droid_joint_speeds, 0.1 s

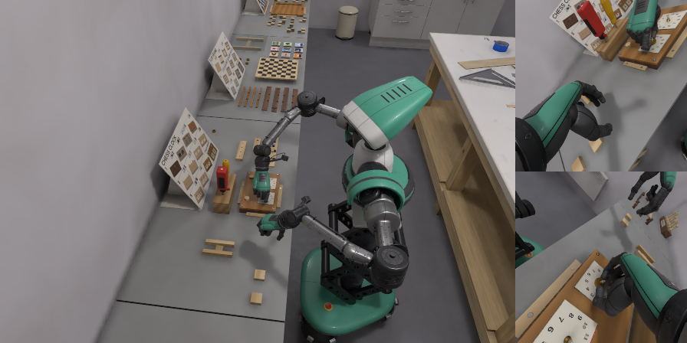R joints 98 34 -107 95 118 -48 -52, 448 -1 904, 2 -2 -100, -15 99 -2, 6, tips 17 31 106, 18 62 108, 6 44 64, -10 41 57, -21 41 52. L joints 53 99 -49 137 81 -49 20, 391 267 994, 0 0 -100, -91 42 0, 44, tips 15 -17 124, 24 -77 125, 7 -77 125, -10 -40 66, -21 -39 59. Torso joints 268. Base. Camera 334 1166 2155, 9 -73 -68, -99 -13 1

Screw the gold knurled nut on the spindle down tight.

[0.68, -0.01, -0.77, 0.56, -1.02, 0.93, 2.25, 1.00, 0.000, 0.000, 0.000, 0.000, 0.000, 0.000, 0.000, 0.000, 0.000, 0.000, 0.000, 0.000, 0.000, 0.000, 0.000, 0.00, -0.01, 0.00, 0.01, -0.01, -0.01, 0.01, 0.54, 0.000, 0.000, 0.000, 0.000, 0.000, 0.000, 0.000, 0.000, 0.000, 0.000, 0.000, 0.000, 0.000, 0.000, 0.000, 0.001, 0.000, 0.000, 0.00]
